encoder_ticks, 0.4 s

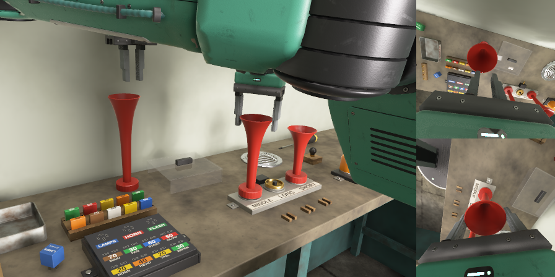R joints 81 25 -82 115 -96 98 148, 470 -32 209, 1 0 -100, 86 51 1, 79. L joints 97 34 -89 82 -85 96 -125, 676 194 304, 1 0 -100, 11 -99 0, 25. Torso joints 688. Base. Camera -103 508 412, 78 -55 -30, -56 -83 4
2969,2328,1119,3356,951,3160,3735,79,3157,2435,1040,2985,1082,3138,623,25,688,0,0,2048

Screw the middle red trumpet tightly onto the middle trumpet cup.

2963,2324,1125,3354,950,3168,3898,95,3156,2434,1040,2983,1081,3137,621,25,688,0,0,2048
